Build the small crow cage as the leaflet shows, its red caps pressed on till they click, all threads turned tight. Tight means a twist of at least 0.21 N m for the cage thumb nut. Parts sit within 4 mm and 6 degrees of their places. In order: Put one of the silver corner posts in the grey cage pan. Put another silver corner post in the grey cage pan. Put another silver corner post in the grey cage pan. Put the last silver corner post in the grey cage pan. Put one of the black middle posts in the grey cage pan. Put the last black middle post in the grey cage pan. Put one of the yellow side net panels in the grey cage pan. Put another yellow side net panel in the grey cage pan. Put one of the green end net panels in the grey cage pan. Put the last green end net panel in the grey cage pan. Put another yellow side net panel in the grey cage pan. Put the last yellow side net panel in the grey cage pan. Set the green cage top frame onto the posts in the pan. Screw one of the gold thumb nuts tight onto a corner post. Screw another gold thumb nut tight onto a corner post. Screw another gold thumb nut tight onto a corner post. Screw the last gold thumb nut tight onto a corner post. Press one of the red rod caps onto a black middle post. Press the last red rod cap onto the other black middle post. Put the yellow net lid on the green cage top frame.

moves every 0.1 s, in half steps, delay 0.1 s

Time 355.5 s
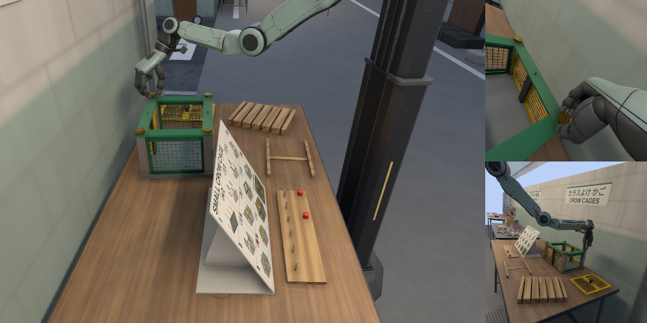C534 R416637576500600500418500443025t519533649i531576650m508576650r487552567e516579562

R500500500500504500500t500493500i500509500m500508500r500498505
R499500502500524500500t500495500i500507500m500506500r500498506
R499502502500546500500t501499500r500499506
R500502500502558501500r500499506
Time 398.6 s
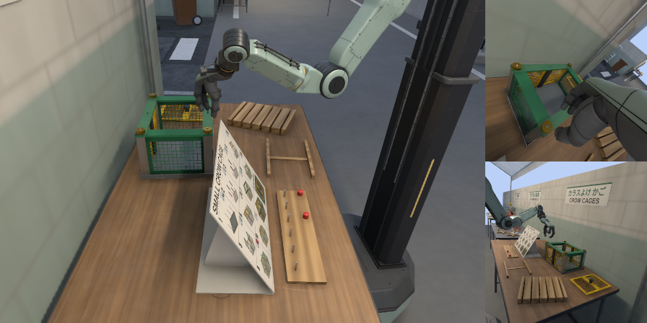C534 R482622510500600500443500582040t519526649i531585650m508586650r487548580e577597516

B450500500
B456500500
B464500500
B473500500
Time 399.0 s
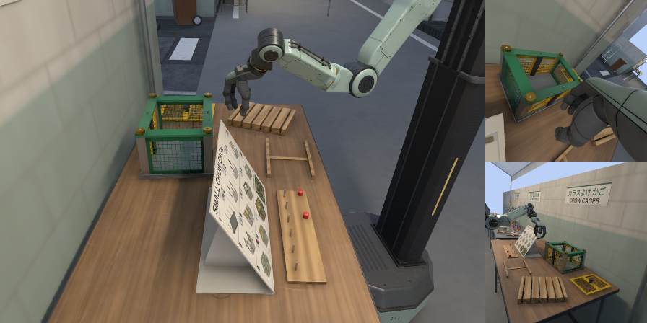C534 R504622513500600500443500582040t519526649i531585650m508586650r487548580e599597519

B483500500
hold
B501500496
B506500487
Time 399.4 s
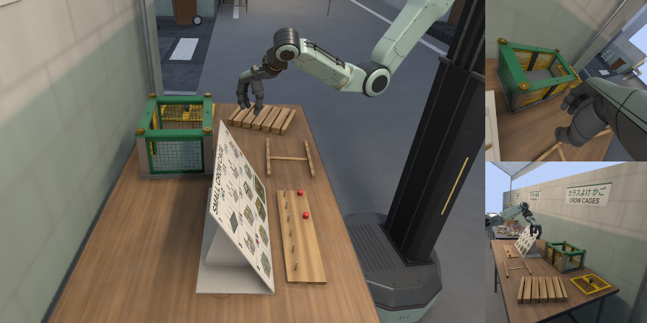C534 R513622513500600500443500582040t519526649i531585650m508586650r487548580e608597520

B509500476
R500500504 B513499467
R500500504 B516499459
B520499453
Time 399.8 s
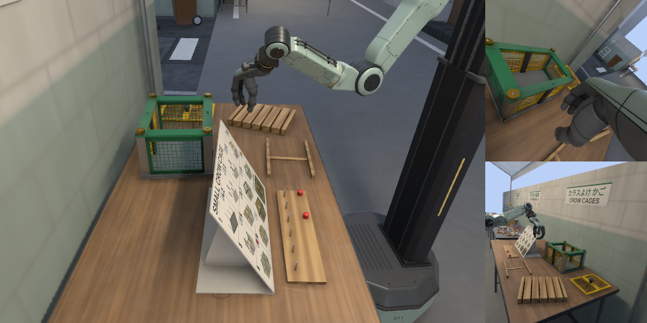C534 R507622523500600500448500586040t519526649i531585650m508586650r487548580e602597524

R497502501 B522499447
B524498442
B525498438
R501498503 B527498438
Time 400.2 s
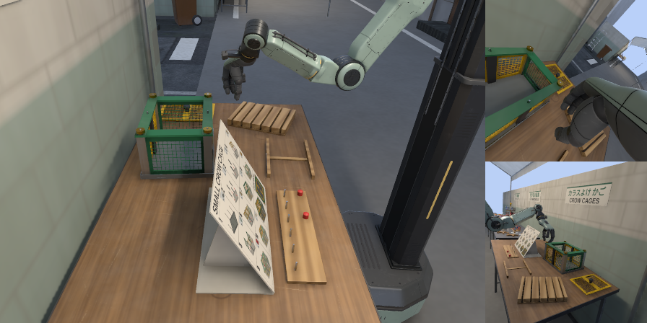C534 R497622551500600500463500593040t519526649i531585650m508586650r487548580e591597536

B527498438
B526498438
B525498440
B524498445
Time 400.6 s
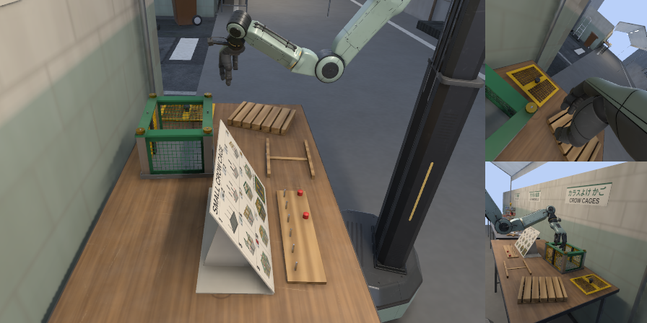C534 R490622586500600500482500598040t519526649i531585650m508586650r487548580e580597553

B522499450
B519499456
B516499462
B512499469
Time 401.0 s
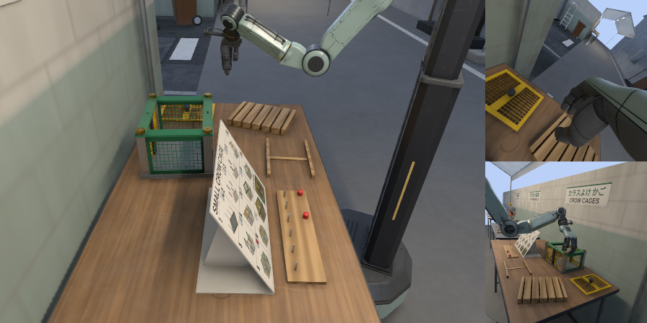C534 R490622615500600500498500600040t519526649i531585650m508586650r487548580e573597568

B508499479
R502498496 B505499488
R500498496
hold
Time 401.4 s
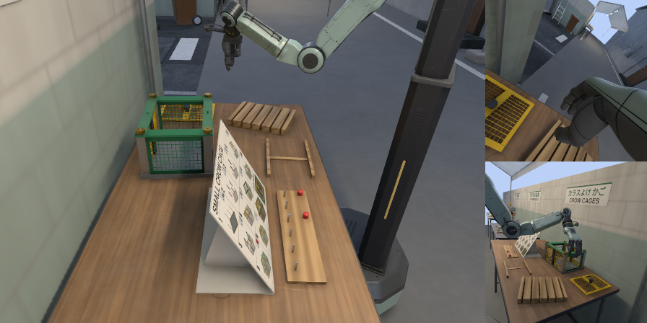C534 R491622628500600500505500600040t519526649i531585650m508586650r487548580e571597575

hold
hold
hold
B500500500
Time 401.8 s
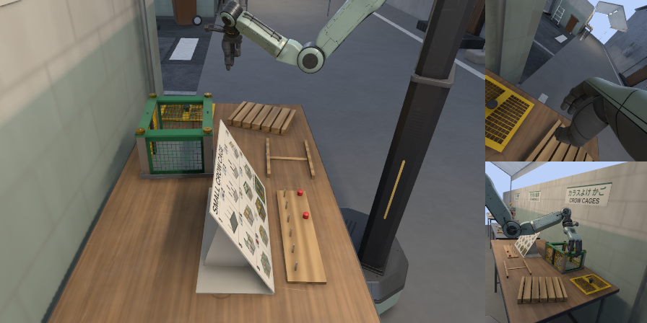C534 R491622627500600500505500600040t519526649i531585650m508586650r487548580e570597575

hold
hold
hold
hold
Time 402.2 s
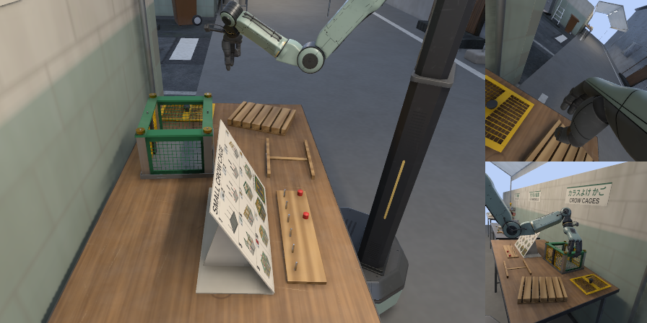C534 R491622627500600500505500600040t519526649i531585650m508586650r487548580e570597575

R506504487500496500500
R513508469500490500500
R523516442500482500500
R534522421500474500500
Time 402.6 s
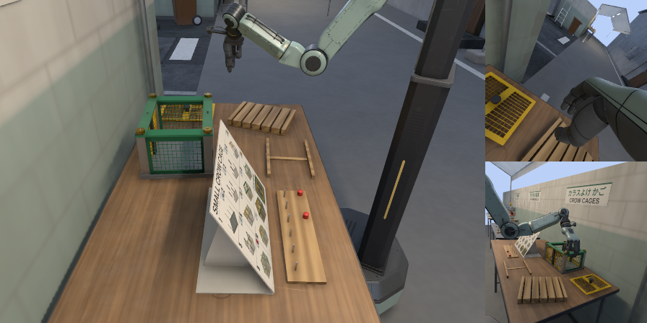C534 R493623623500600500499500600040t519526649i531585650m508586650r487548580e573599573

R543528403500468500500
R545530393500466500500
R547532389498464499500
R547534389498464499500
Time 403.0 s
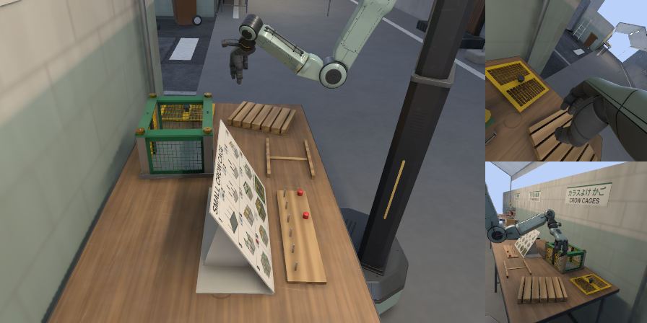C534 R502629601500600501475499597040t519526649i531585650m508586650r487548580e589607564

R548534392498464499500
R548534392498464499500
R547532389498464499500
R547534389498464499500
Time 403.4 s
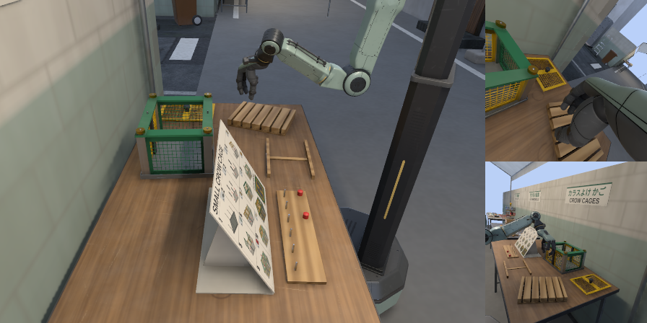C534 R513637577500600501449499586040t520526649i531585650m508586650r487548580e609612559

R545534389498464499500
R545532389497464501500
R547534389496464498500
R547534389496464498500
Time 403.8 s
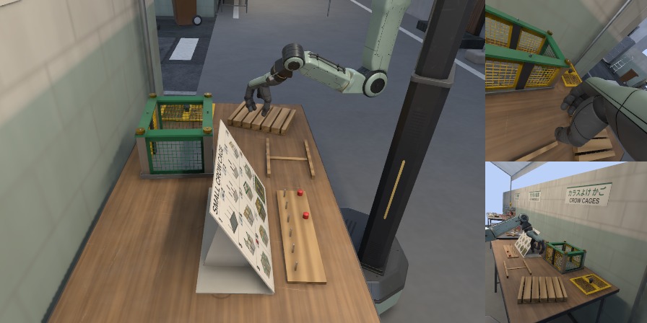C534 R523644552499600501428499569040t520526649i531585650m508586650r487548580e624613560

R547534389498464499500
R547534389498464499500
R545534389496464498500
R545532389496464498500
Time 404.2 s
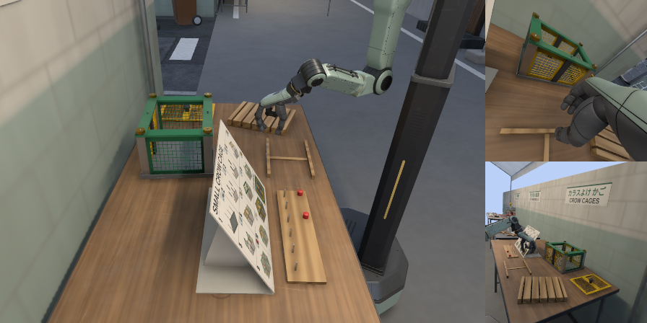C534 R534651528499600502412499547040t520526649i531585650m508586650r487548580e631613564

R545534389496464498500
R548534388496464498500
R548532388498464499500
R545532389498464499500
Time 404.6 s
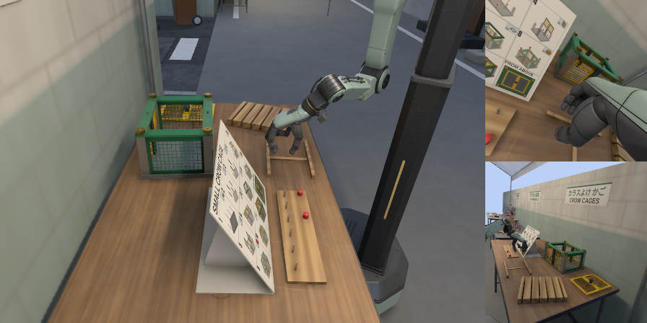C534 R544658504499600501402499521040t520526649i531585650m508586650r487548580e630613567

R543534394496464498500
R539534401496468498500
R531534422496474498500
R522530446498482499500
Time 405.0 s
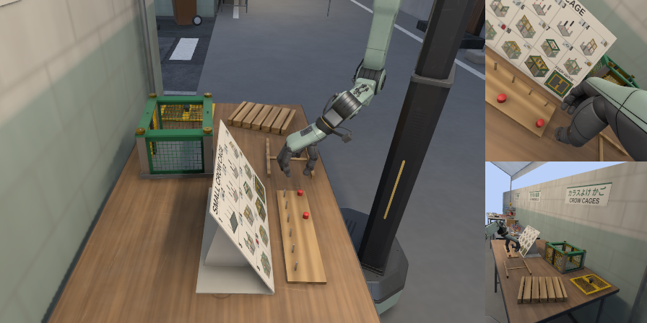C534 R553665482499600501400499496040t520526649i531585650m508586650r487548580e625613563

R511522472498492499500
R503514488
hold
R498502499
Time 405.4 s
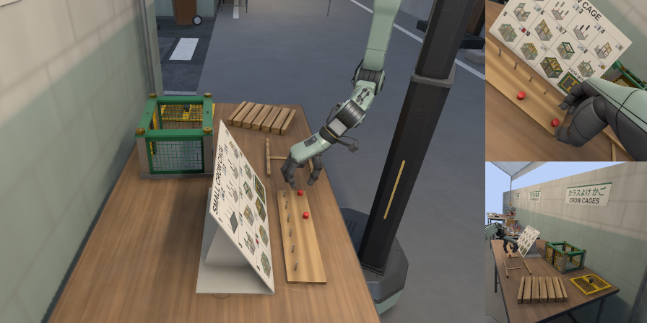C534 R555670476499600500400499491040t520526649i531585650m508586650r487548580e624613560

hold
hold
R500500500
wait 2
R500508500t500504500i500496500m500497500
R501516498t500505500i500495500m500495500
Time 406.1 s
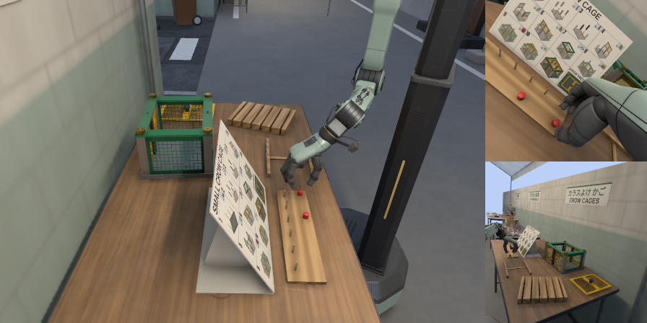C534 R555670476500600500400500491040t520526649i531585650m508586650r487548580e624613560

R501524498t500505500i500495500
R501530498t500501500i500499500m500499500
R501526498t500507498i499496499m500497499r500500499
R500518500t500501500i500499500m500499500r499500500
